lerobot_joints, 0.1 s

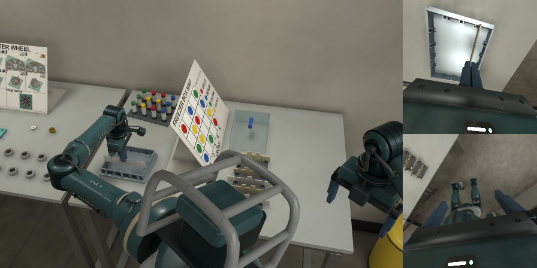R joints 135 33 -83 94 -46 115 -106, 328 -128 447, 0 0 -100, 0 -100 0, 110. L joints 87 107 -95 81 -88 84 -83, 236 681 81, -1 0 -100, -84 -54 1, 1. Torso joints 408. Base. Camera -228 -261 1122, 50 54 -68, 72 -69 -2
{"right_j1.pos": 134.7, "right_j2.pos": 32.8, "right_j3.pos": -82.8, "right_j4.pos": 94.2, "right_j5.pos": -46.5, "right_j6.pos": 115.0, "right_j7.pos": -106.0, "right_grip.pos": 100, "left_j1.pos": 87.3, "left_j2.pos": 106.8, "left_j3.pos": -94.5, "left_j4.pos": 80.6, "left_j5.pos": -88.2, "left_j6.pos": 83.5, "left_j7.pos": -83.5, "left_grip.pos": 1, "t1.pos": 408.0, "forward.pos": 0.0, "left.pos": 0.0, "turn_left.pos": 0.0}

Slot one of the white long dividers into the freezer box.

{"right_j1.pos": 134.7, "right_j2.pos": 32.8, "right_j3.pos": -82.8, "right_j4.pos": 94.2, "right_j5.pos": -46.5, "right_j6.pos": 115.0, "right_j7.pos": -105.9, "right_grip.pos": 100, "left_j1.pos": 87.4, "left_j2.pos": 107.0, "left_j3.pos": -94.8, "left_j4.pos": 80.5, "left_j5.pos": -88.0, "left_j6.pos": 82.9, "left_j7.pos": -83.8, "left_grip.pos": 0, "t1.pos": 408.0, "forward.pos": -0.2, "left.pos": 0.1, "turn_left.pos": 0.0}
